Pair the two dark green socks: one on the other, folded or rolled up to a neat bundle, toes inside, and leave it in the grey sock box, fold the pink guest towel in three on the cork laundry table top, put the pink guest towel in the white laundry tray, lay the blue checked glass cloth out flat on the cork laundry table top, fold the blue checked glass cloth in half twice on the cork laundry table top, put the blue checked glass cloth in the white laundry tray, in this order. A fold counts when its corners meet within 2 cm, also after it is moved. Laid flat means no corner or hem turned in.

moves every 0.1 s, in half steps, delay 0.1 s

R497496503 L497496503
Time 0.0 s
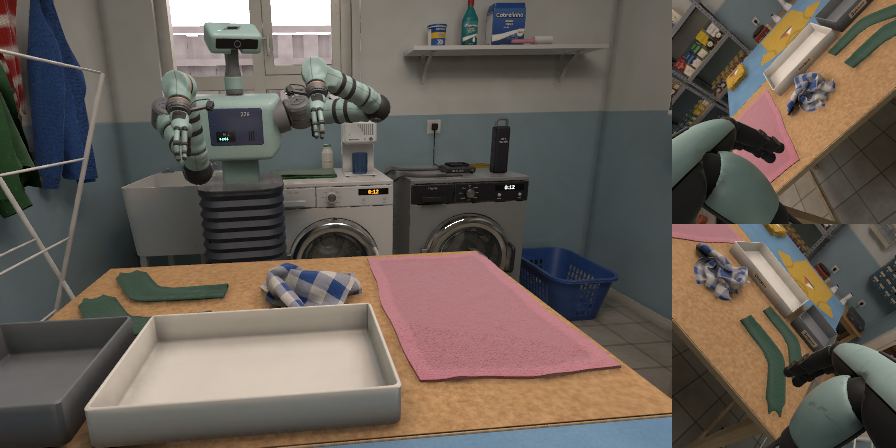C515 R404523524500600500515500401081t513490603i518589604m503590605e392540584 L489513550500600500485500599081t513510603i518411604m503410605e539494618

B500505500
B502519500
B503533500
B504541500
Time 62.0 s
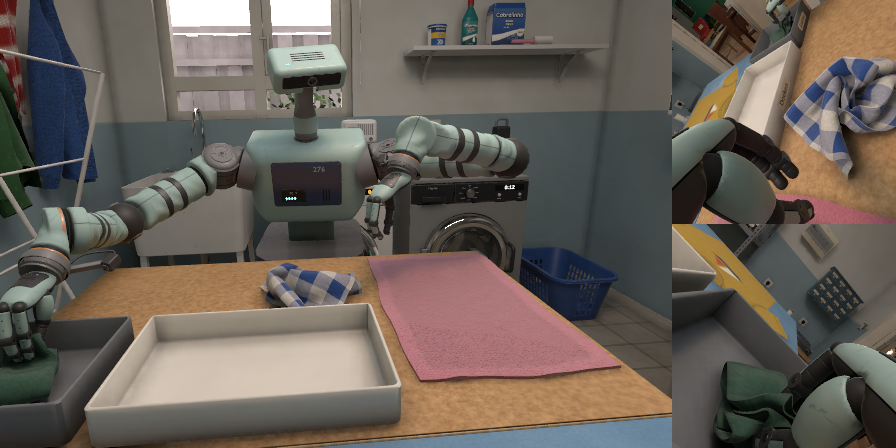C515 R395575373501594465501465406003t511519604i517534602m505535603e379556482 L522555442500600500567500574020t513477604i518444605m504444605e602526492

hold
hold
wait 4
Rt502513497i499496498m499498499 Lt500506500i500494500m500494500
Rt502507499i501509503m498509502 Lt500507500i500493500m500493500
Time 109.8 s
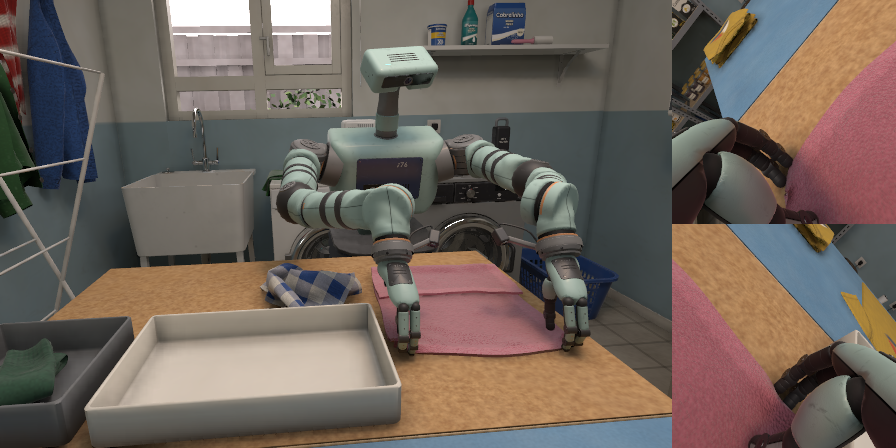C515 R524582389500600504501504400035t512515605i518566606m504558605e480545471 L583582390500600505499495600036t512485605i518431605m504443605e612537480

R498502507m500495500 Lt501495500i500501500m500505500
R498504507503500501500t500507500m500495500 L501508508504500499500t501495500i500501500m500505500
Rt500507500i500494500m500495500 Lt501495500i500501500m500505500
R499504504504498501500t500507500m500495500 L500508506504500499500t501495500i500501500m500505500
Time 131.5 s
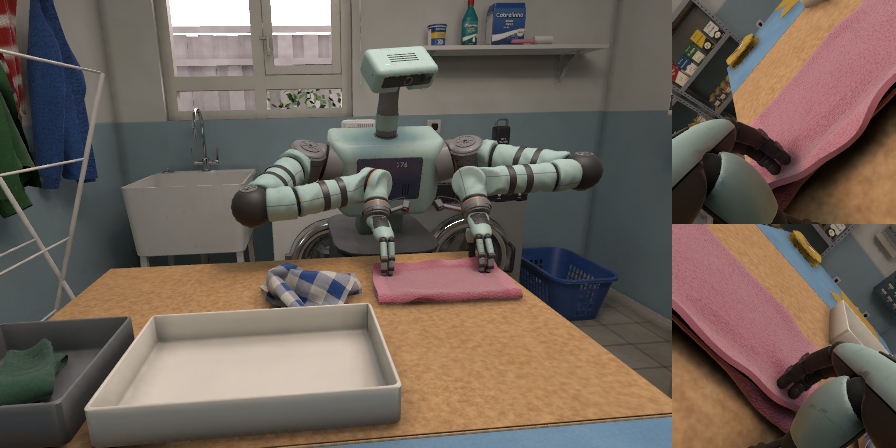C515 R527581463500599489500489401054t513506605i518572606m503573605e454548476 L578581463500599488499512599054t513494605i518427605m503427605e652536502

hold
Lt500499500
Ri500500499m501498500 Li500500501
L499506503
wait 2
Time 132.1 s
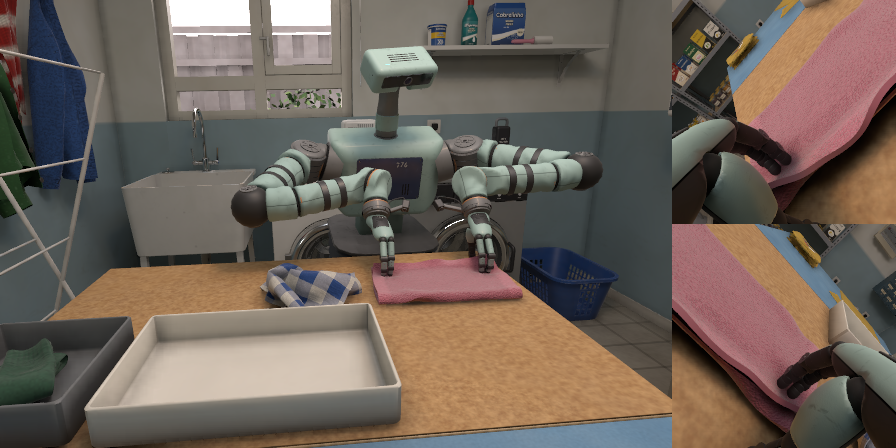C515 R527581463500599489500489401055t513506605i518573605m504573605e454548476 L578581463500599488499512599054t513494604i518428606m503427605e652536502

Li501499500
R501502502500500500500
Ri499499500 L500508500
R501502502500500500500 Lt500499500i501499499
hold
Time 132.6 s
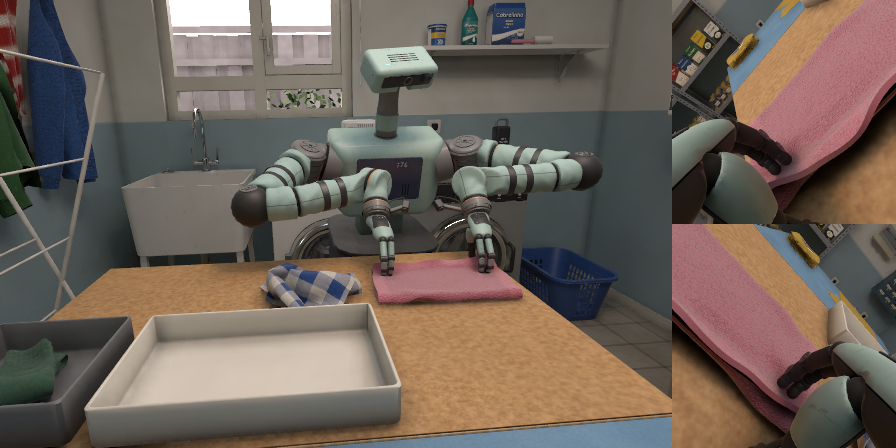C515 R527581463500599488500488401055t513506605i517573605m504573605e454548476 L578581463500599488499512599054t513494604i518428606m504427605e652536502

Ri500499501m500498501
hold
Rt500501499 L499506503
Lm500500501
Rt500503500i500499500m500496500 Lt500496500i500504500m500503500
R500502500t500506501i500497500m500494500 L499506498t500494500i500506500m500505500
R500502500500500500500t500506501 L499506496
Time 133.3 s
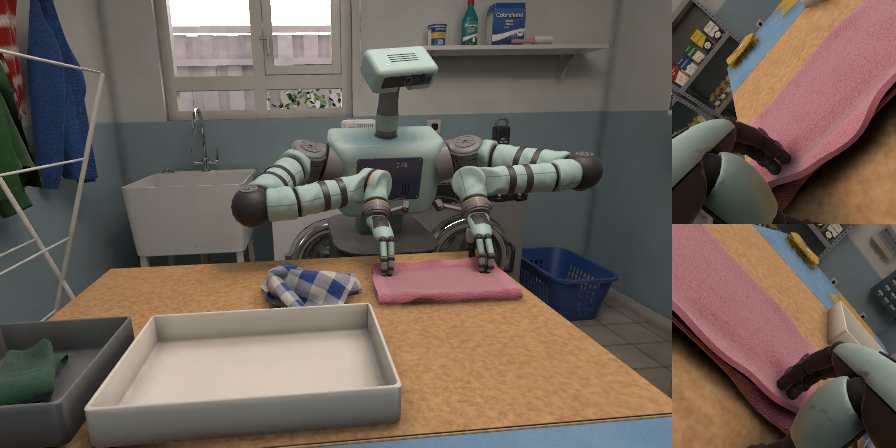C515 R527581462500599487500487401053t513507604i517572606m503572606e454548476 L578581463500599488499512599054t513494604i518427605m504427605e652536502

R500502500t500505500i500496500 L499506496500502500500i500506500m500505500
R500502500498500501500m500499500 L499506498497502499500i500506500m500505500
R499502498t500504500i500496500 L499506498t500495500
R499502498498500501500t500504500i500496500 L499508496498500501500i500505500m500504500
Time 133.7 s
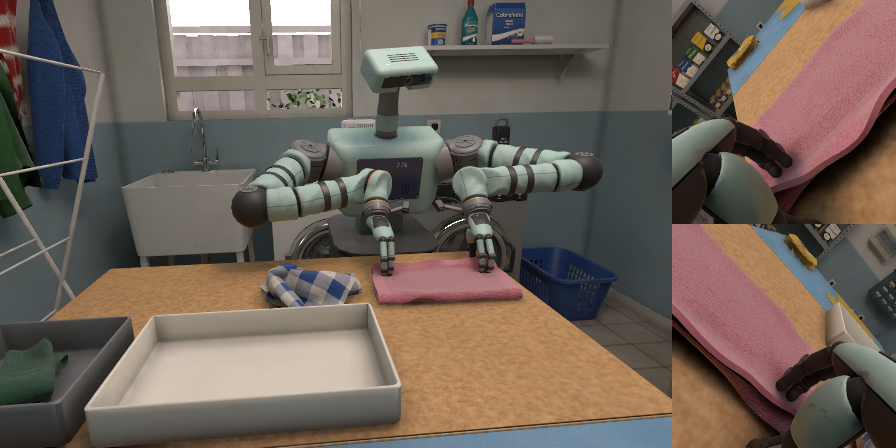C515 R527581462500599486500486401046t513511605i517570606m503570606e454548476 L578581462500599487500513599049t513493604i518432605m503431605e652537502

R499502498t500504500 L499506496i500505500m500504500
R501502497497500499500t500504500i500495500m500501500 L501506496497500499500i500505500m500504500
R501502496497500499500t500504500 L500506494496500499500i500505500m500504500
R499502496496500501500t500504500i500494500 L500506494496500499500m500504500
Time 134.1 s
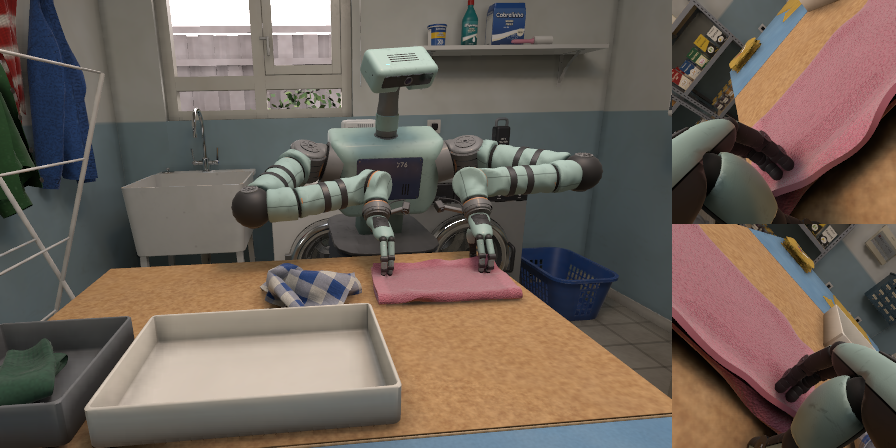C515 R527581461500599484500484401043t512513605i517567606m503569605e454548476 L578581461500599486500514599047t513494604i518435605m503434605e652537502

R499502496496500501500t500504499i500494499 L500508494496500499500i500505500m500504500
R501502496t500505499i500493499 L500506494496500499500m500504500
R501502496t500505500i500493500 L500506494t500493500i500505500m500504500
R501500496t500504500i500495500 L500506494i500505500m500504500
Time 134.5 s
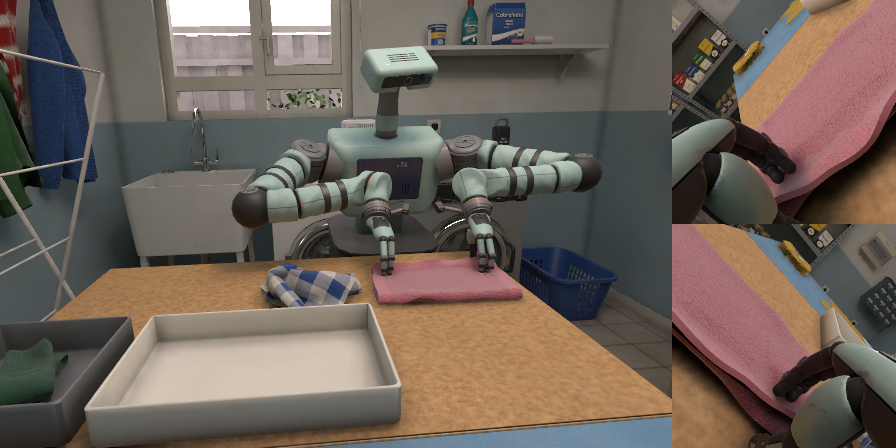C515 R527581460500598482500482402037t513516604i517562605m504569605e454549476 L578581460500599483500517599044t512495604i518439605m503438605e652537502

Ri500494500 L501506496t500498500i500505500m500504501
R499500498t500504500i500493499 L501504496i500505500m500504501
R499500498 L500504494i500505500m500504501
R499502498t500503500i500493499 L500506494i500506500m500505500
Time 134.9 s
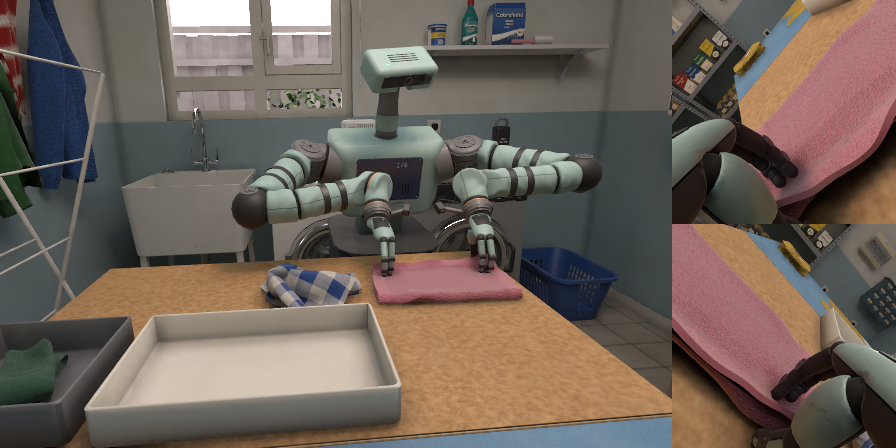C515 R527581459500598481500481402032t513519604i517558606m504569605e454549476 L578581459500599483500517599039t512495604i518444606m503443605e652537502

R499502498t500504500 L501504496i500506500m500505500
R499500498i500499500 L501504496i500506499m500505500
R499500498t500504500 L499506496i500507499m500505500
R501502497t500503500 L499504496m500504500
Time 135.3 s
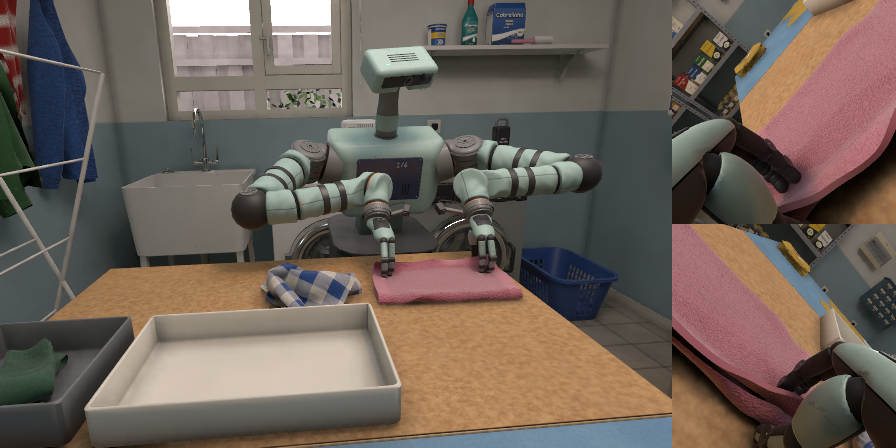C515 R527581459500598481500481402026t513523604i518555606m504569605e454549477 L578581458500598482500518598034t512495604i518450606m503448605e652538501

R501502496t500503500 L501504496i500505500m500505500
R499500496t500504500 Li500506500
R499500496500500500500t500504500 L499506498i500505500m500504501
Rt500505500 L499506496i500506498m500505500
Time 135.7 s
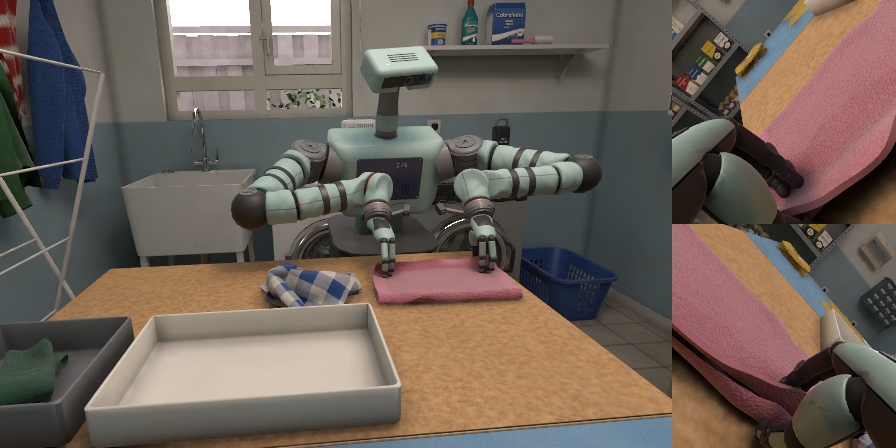C515 R527581458500598481500481402024t513525605i517554605m504568605e453549477 L578581457500598482500518598027t512493604i518455606m503453605e652538501

R499500498t500506499 Li500505498m500505500
Rt500506499 Lt500492500i500503499m501500500
Rt500506499 Lt501483499i499507497m500502499
Lt502476496i498512494m500505497
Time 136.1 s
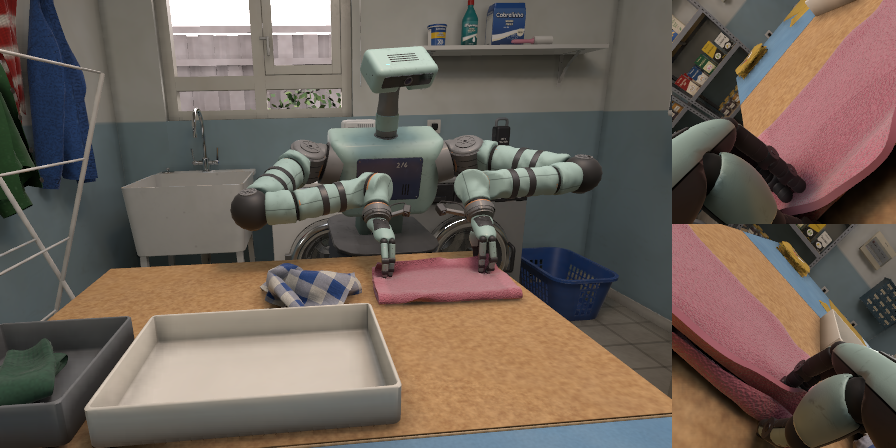C515 R527581457500598481500481402021t513528605i517555605m504568605e453550477 L578581456500598482500518598021t512492604i518459605m503457605e651538501

Rt500506499 Lt502475495i498516493m500508497
Rt500506499 Lt501479495m501508497
Rt500506499 Lt501480495m501508498
R500500500 L501504502t501478494m501508498
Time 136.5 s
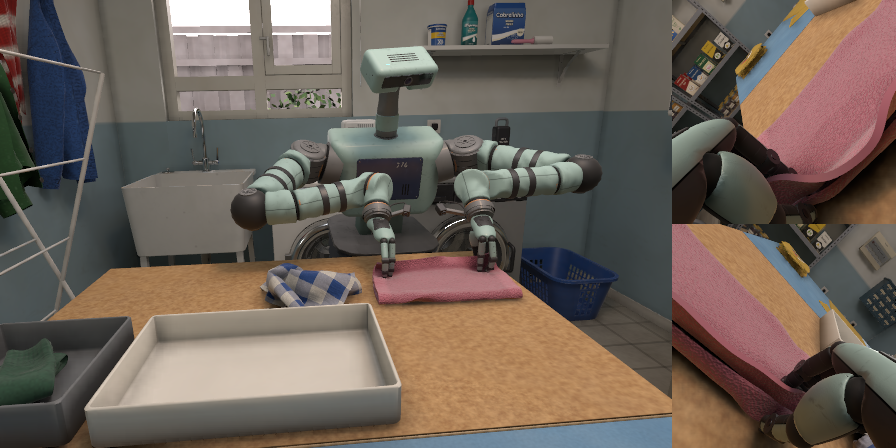C515 R527581457500598481500481402018t513532605i517555605m504569605e453549477 L578581456500598482500518598007t514481604i518464603m503460603e651538501

R500498500t500504500 Lt501477494m501508498
Rt500505500 Li498512493
Rt500506500 Lt501477493
Rt500507499
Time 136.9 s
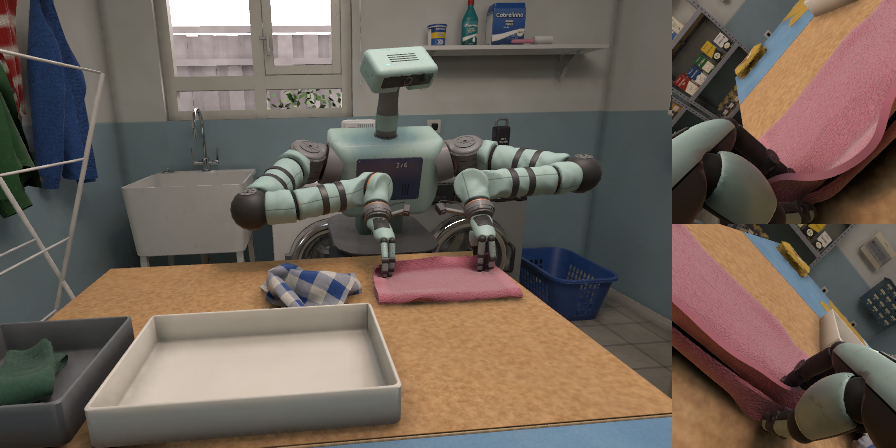C515 R527581457500598481500481402016t513533605i517556606m504569605e453549477 L578581456500598482500518598004t514480604i517463604m503463604e652538501

Rt500507497i500495499m500498500
Rt501517494i500488497m500493499
Rt502524490i500483495m500490499
Rt502524489i499482494m500491498
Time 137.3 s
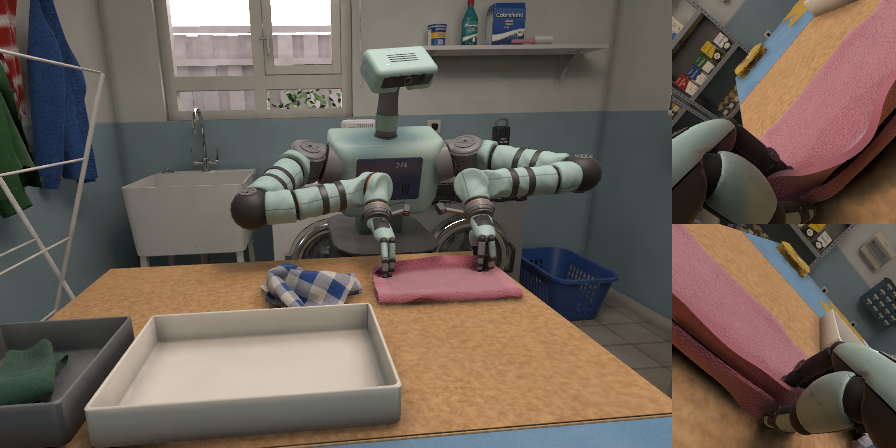C515 R527581457500598481500481402012t513537605i518555606m504567605e453549477 L578580456500598482500518598004t514479604i518462604m503463604e652538501

Rt502524489m500494499
Ri499481494m500495499
hold
hold
R500496500t502523489 L502502499
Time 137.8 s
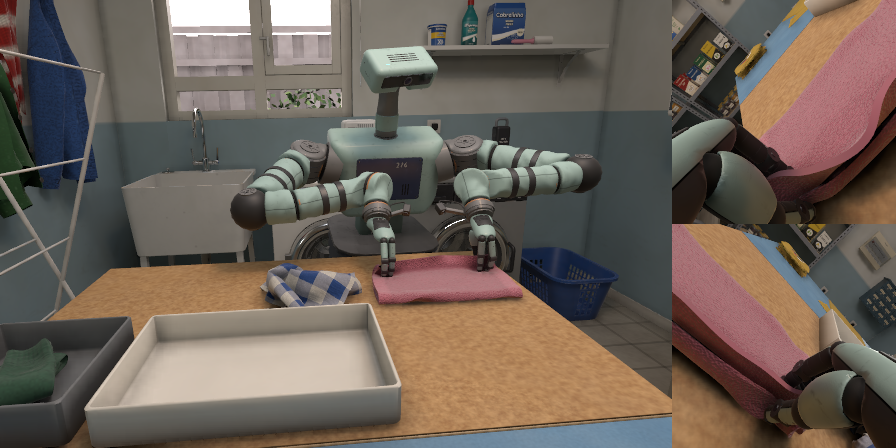C515 R527581457500598481500481402006t513540605i519555606m504561604e453549477 L578580456500598482500518598004t514479604i518462604m503463604e652538501

R502490499m500496499 L502496499
R501484497 L501490497
R501478497502500499500 L501482497503498501500
R501470496506500500500t502524489 L501472496504498501500
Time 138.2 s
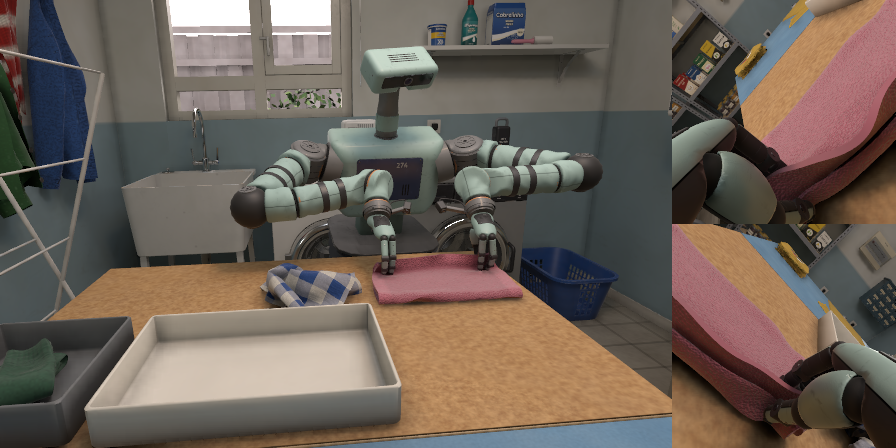C515 R527579457500598482500482402005t514540605i519555606m504560604e453548476 L578579456500599483500517599003t514478604i518462604m503463604e652537501

R500460489509500501500 L500464494506500500500
R500460489509500501500 L500460494506500500500
R500462489508500499500i497481493 L498462494508500499500
R500474494506498500500 L499474496
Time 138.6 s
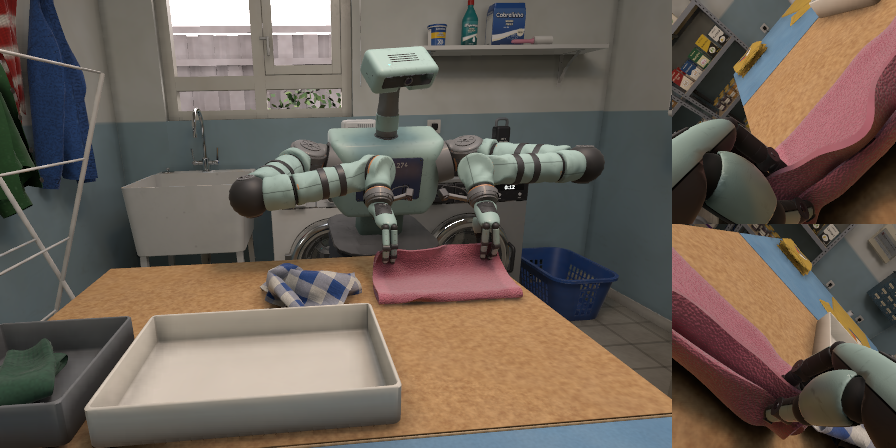C515 R527571454500599488500488401005t514540605i519555606m504560604e454541475 L578572454500599488499512599003t514478604i518462604m503463605e651531500

L500488500503500501500
L499496503
hold
hold
R500478494496502499500 L499478492496500499500
